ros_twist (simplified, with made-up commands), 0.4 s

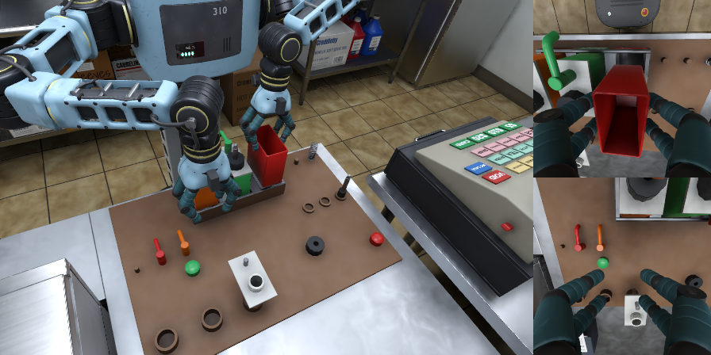R 501 -142 188, 6 0 -100, 0 100 0, 42, tips 18 -29 131, 19 29 131, -19 29 131, -19 -29 131. L 366 51 177, 13 -12 -98, 3 99 -11, 50, tips 18 33 130, 19 -33 131, -19 -33 131, -19 33 131. Base. Camera 862 -257 703, -55 36 -75, 46 88 9

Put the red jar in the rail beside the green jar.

right_twist: {linear: {x: 0.007, y: -0.006, z: -0.038}, angular: {x: 0.01, y: -0.02, z: -0.01}}
right_gripper: {position: 0.042}
right_thumb: {thumb_x: 0.000, thumb_y: 0.000, thumb_z: 0.000}
right_index: {index_x: 0.000, index_y: 0.000, index_z: 0.000}
right_middle: {middle_x: 0.000, middle_y: 0.000, middle_z: 0.000}
right_ring: {ring_x: 0.000, ring_y: 0.000, ring_z: 0.000}
left_twist: {linear: {x: 0.000, y: 0.001, z: -0.001}, angular: {x: 0.00, y: 0.00, z: 0.00}}
left_gripper: {position: 0.035}
left_thumb: {thumb_x: 0.000, thumb_y: 0.000, thumb_z: 0.000}
left_index: {index_x: 0.000, index_y: 0.000, index_z: 0.000}
left_middle: {middle_x: 0.000, middle_y: 0.000, middle_z: 0.000}
left_ring: {ring_x: 0.000, ring_y: 0.000, ring_z: 0.000}
cmd_vel: {linear: {x: 0.000, y: 0.000}, angular: {z: 0.000}}
